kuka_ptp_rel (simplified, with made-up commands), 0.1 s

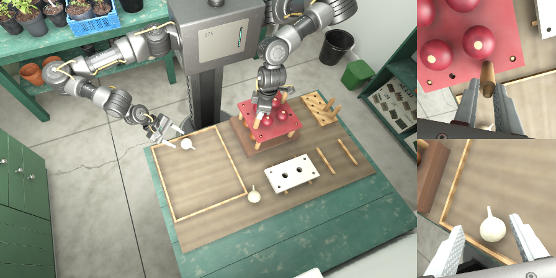R joints 83 85 -91 137 -45 3 -67, 385 -304 135, 29 58 -76, 54 -76 -37, 58. L joints 128 3 -112 103 -62 32 71, 462 25 258, 0 0 -100, 87 -49 0, 19. Torso joints 779. Base. Camera 910 -359 1068, -45 17 -88, 36 93 0

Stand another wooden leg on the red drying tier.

R: PTP_REL {A1 0.01, A2 0.05, A3 0.01, A4 0.09, A5 0.00, A6 -0.03, A7 0.02}
L: PTP_REL {A1 0.47, A2 0.21, A3 0.20, A4 0.00, A5 -0.23, A6 0.50, A7 -0.17}
